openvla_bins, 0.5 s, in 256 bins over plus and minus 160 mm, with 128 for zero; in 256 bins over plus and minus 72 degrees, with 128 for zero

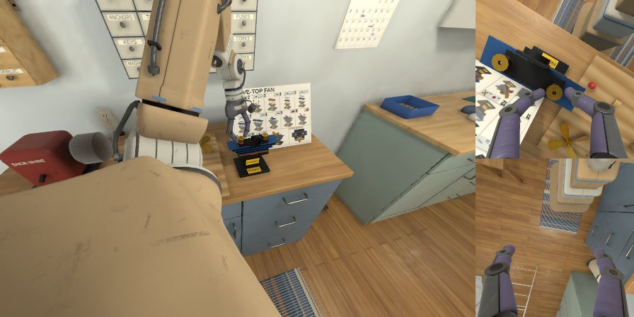R 329 284 79, 0 74 67, -42 -61 67, 126, tips 0 -74 146, 0 74 147. L 11 -84 611, 14 79 59, -69 51 -52, 31, tips 0 24 146, 0 -24 147. Base. Head 65 42. Camera 519, 0 -74 -67

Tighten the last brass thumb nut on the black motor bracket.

128 128 128 128 128 128 255 128 128 128 128 128 128 127 130 130 126 118 122 59 128 126 128 128 130 128 128 128 128 128 128
